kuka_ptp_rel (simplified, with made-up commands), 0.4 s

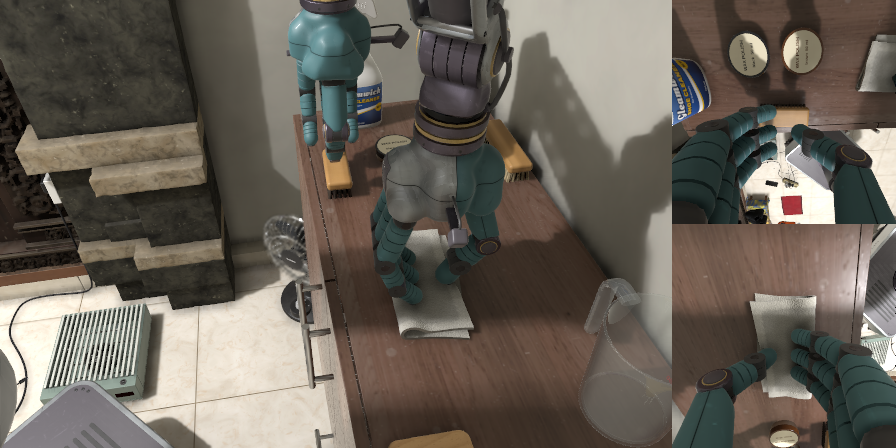R joints 33 47 5 99 -41 31 -122, 610 -480 34, 0 3 -100, -61 80 2, 23, tips 0 -27 232, 37 24 234, 0 24 234, -37 24 235. L joints -58 101 -78 65 74 73 40, 739 -215 96, -1 1 -100, -74 -67 0, 24, tips 0 27 232, 37 -25 235, 0 -25 234, -37 -24 234. Torso joints 197. Camera 97 -714 631, 58 46 -67, 59 -81 -4

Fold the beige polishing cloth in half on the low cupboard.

R: PTP_REL {A1 -3.30, A2 -1.27, A3 -4.44, A4 3.75, A5 3.18, A6 -4.21, A7 14.01}
R: GRIP(24.2)
R: SET_index({index_x 0.0, index_y 1.0, index_z 1.5})
L: GRIP(24.5)
